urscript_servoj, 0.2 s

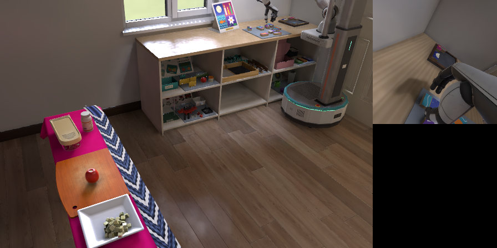R joints -27 46 74 -63 97 99, 670 163 67, 0 0 -100, 0 -100 0, 50, tips 21 31 177, 34 102 178, 9 102 178, -14 57 94, -30 56 85. Torso joints 486. Base. Camera -2009 2562 1005, 74 -39 -54, -46 -89 1
servoj([-0.4653, 0.7971, 1.2842, -1.0919, 1.6973, 1.7223])
rq_move(161)
set_thumb([0.021, 0.031, 0.177])
set_index([0.034, 0.102, 0.178])
set_middle([0.009, 0.102, 0.178])
set_ring([-0.014, 0.057, 0.094])
set_little([-0.030, 0.056, 0.085])
set_torso([0.486])
set_base([0.000, 0.000, 0.0000])

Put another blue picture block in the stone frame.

servoj([-0.4653, 0.8164, 1.2953, -1.0801, 1.6639, 1.7530])
set_middle([0.009, 0.102, 0.177])
set_little([-0.029, 0.056, 0.084])
set_base([0.000, 0.000, 0.0003])
